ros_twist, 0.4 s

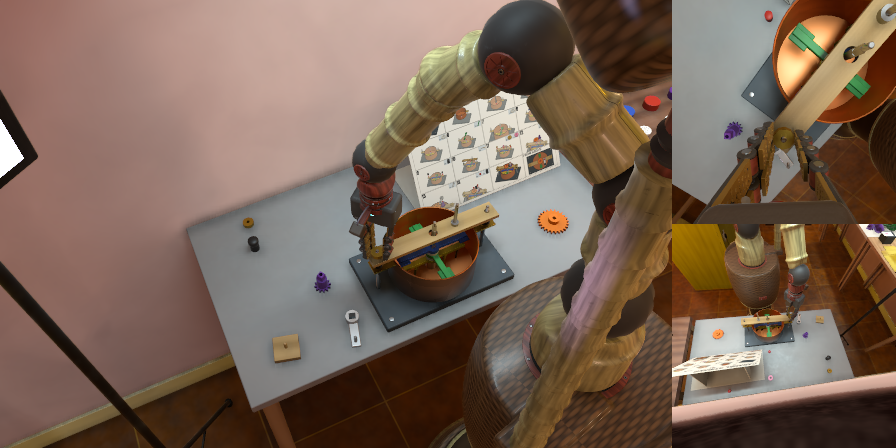R 461 103 977, 0 0 -100, -88 -47 0, 26. Camera -149 565 2067, 52 -31 -79, -59 -81 -7

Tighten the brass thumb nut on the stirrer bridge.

twist: {linear: {x: 0.001, y: 0.000, z: 0.000}, angular: {x: 0.00, y: 0.00, z: -2.02}}
gripper: {position: 0.021}
